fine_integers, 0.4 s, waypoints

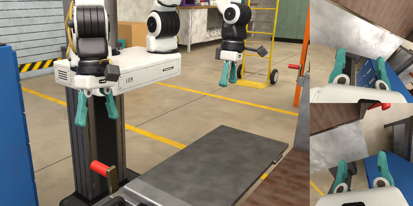R 337 -390 379, 14 -11 -98, -2 -99 11, 72. L 409 58 377, 0 -12 -99, 14 -98 12, 72. Camera 823 -780 627, -61 72 -33, 77 64 0
33679,-39017,37932,30225,-230,2174,7200,40862,5808,37720,30176,2160,-68,7200

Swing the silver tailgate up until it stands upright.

36609,-42901,36487,26746,-307,6348,7200,40225,19809,32482,27476,6240,256,7200
